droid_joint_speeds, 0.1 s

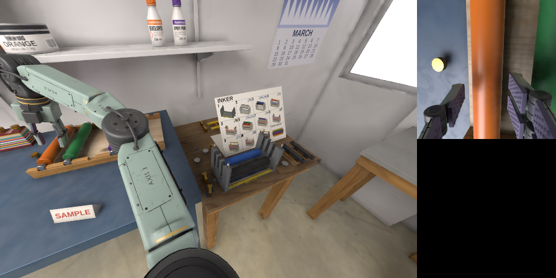R joints -10 107 -82 44 -74 95 55, 769 427 1027, -2 27 -96, 7 -96 -28, 48. Torso joints 615. Base. Head -15 39. Camera 238 -23 1356, 74 -21 -64, -27 -96 0

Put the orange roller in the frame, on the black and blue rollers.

[0.03, -0.07, -0.03, 0.11, -0.02, -0.09, 0.06, 0.60, 0.000, 0.000, 0.000, 0.00, 0.00, 0.00]
